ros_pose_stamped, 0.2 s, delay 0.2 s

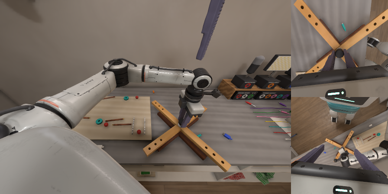R 372 7 474, 0 0 -100, 0 100 0, 128. L 503 70 98, 0 0 -100, -77 -64 0, 34. Base. Head 36 40. Camera 139 49 531, 62 44 -64, 58 -81 0
right_pose: {position: {x: 0.3719, y: 0.0073, z: 0.4741}, orientation: {x: 0.000, y: 1.000, z: 0.000, w: 0.000}}
right_gripper: {position: 0.1280}
left_pose: {position: {x: 0.5035, y: 0.0701, z: 0.0983}, orientation: {x: -0.906, y: 0.422, z: 0.001, w: 0.001}}
left_gripper: {position: 0.0341}
base: {forward: 0.0000, left: 0.0000, turn_left: 0.000}
head: {pan: 0.620, tilt: 0.700}

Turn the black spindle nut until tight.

right_pose: {position: {x: 0.3723, y: 0.0074, z: 0.4739}, orientation: {x: 0.000, y: 1.000, z: 0.000, w: 0.000}}
left_pose: {position: {x: 0.5035, y: 0.0701, z: 0.0983}, orientation: {x: -0.905, y: 0.425, z: 0.000, w: 0.001}}
left_gripper: {position: 0.0461}
base: {forward: 0.0001, left: 0.0000, turn_left: 0.000}
